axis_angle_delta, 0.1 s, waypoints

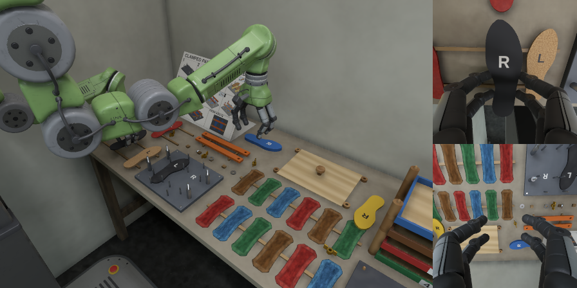R 539 -329 241, 0 0 -100, 0 100 0, 58, tips 18 -37 147, 18 37 147, -18 37 147, -18 -37 147. L 375 152 62, 0 0 -100, 0 -100 0, 42, tips 18 29 146, 18 -29 146, -18 -25 145, -18 26 145. Base. Camera -69 -735 709, 60 55 -59, 67 -75 -1

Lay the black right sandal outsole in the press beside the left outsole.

right position: 0.0 0.0 0.0; rotation: -0.27 -0.96 0.01 0.1; gripper: 5.8; thumb: 0.0 0.0 0.0; index: 0.0 0.0 0.0; middle: 0.0 0.0 0.0; ring: 0.0 0.0 0.0
left position: 0.7 -14.2 4.5; rotation: 0.32 0.95 0.01 0.5; gripper: 2.8; thumb: 0.0 -1.0 -0.2; index: 0.0 1.5 -0.4; middle: 0.0 1.1 -0.3; ring: 0.0 -1.1 -0.3
base: -0.1 0.0 0.0
